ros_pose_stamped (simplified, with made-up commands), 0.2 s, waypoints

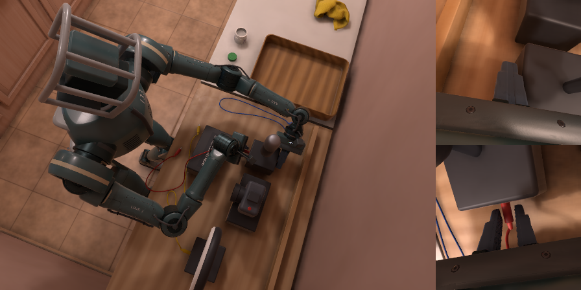R 480 108 47, 35 32 -88, -1 -94 -34, 19. L 625 100 56, -1 -76 -65, -100 1 0, 0. Base. Camera 450 -290 1171, -6 32 -94, 94 34 5
right_pose: {position: {x: 0.4803, y: 0.1082, z: 0.0466}, orientation: {x: -0.970, y: 0.034, z: -0.173, w: 0.170}}
right_gripper: {position: 0.0190}
left_pose: {position: {x: 0.6247, y: 0.0996, z: 0.0555}, orientation: {x: 0.638, y: -0.645, z: 0.295, w: 0.300}}
left_gripper: {position: 0.0000}
base: {forward: 0.0000, left: 0.0000, turn_left: 0.000}

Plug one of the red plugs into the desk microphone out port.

right_pose: {position: {x: 0.4673, y: 0.1082, z: 0.0456}, orientation: {x: -0.968, y: 0.035, z: -0.176, w: 0.172}}
left_pose: {position: {x: 0.6220, y: 0.0990, z: 0.0558}, orientation: {x: 0.638, y: -0.645, z: 0.295, w: 0.300}}
base: {forward: 0.0000, left: 0.0003, turn_left: 0.000}
